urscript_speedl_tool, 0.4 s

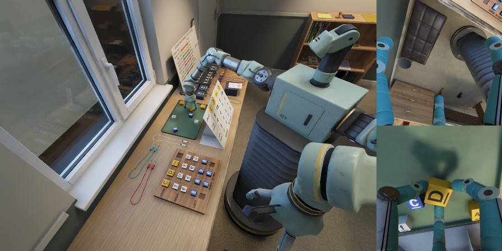R -34 974 1108, 0 100 0, 90 0 43, 42, tips 0 -28 147, 26 15 147, -25 14 146. L 182 468 117, 0 100 0, -59 0 81, 142, tips 0 82 147, 71 -41 147, -71 -41 147. Base. Camera 1820, -4 73 68, 100 6 0

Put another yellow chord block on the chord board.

speedl(in_tool([-0.168, -0.117, -0.065, 0.00, 0.00, 0.49]), a=5) # right
rq_move(207) # right
set_thumb([0.000, 0.000, 0.000]) # right
set_index([-0.001, -0.003, -0.003]) # right
set_middle([0.002, -0.003, 0.000]) # right
speedl(in_tool([-0.001, -0.001, 0.000, 0.00, 0.00, 0.00]), a=5) # left
rq_move(0) # left
set_thumb([0.000, 0.000, 0.000]) # left
set_index([0.000, 0.000, 0.000]) # left
set_middle([0.000, 0.000, 0.000]) # left
set_base([0.000, 0.000, 0.000])
